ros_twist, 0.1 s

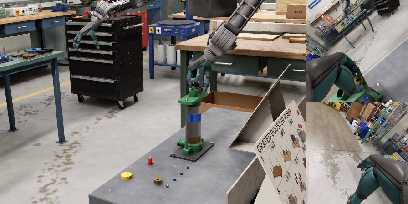R 612 -174 291, 0 0 -100, 100 0 0, 96, tips 15 -12 123, 21 106 124, 4 106 125, -13 107 122. L 249 588 240, 1 0 -100, -62 78 0, 22, tips 15 -26 125, 24 -62 126, 6 -65 125, -10 -40 66. Base. Camera 768 2034 663, -21 -93 -30, -97 23 -2

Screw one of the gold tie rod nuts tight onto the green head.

right_twist: {linear: {x: 0.000, y: 0.000, z: 0.000}, angular: {x: 0.00, y: 0.00, z: 0.00}}
right_gripper: {position: 0.096}
right_thumb: {thumb_x: 0.000, thumb_y: 0.000, thumb_z: 0.000}
right_index: {index_x: 0.000, index_y: 0.000, index_z: 0.000}
right_middle: {middle_x: 0.000, middle_y: 0.000, middle_z: 0.000}
right_ring: {ring_x: 0.000, ring_y: 0.000, ring_z: 0.000}
left_twist: {linear: {x: -0.004, y: -0.002, z: -0.005}, angular: {x: 0.01, y: 0.03, z: -1.86}}
left_gripper: {position: 0.004}
left_thumb: {thumb_x: 0.006, thumb_y: -0.058, thumb_z: -0.020}
left_index: {index_x: -0.004, index_y: 0.016, index_z: -0.011}
left_middle: {middle_x: 0.000, middle_y: 0.025, middle_z: -0.011}
left_ring: {ring_x: 0.000, ring_y: 0.002, ring_z: -0.017}
cmd_vel: {linear: {x: 0.000, y: 0.000}, angular: {z: 0.00}}
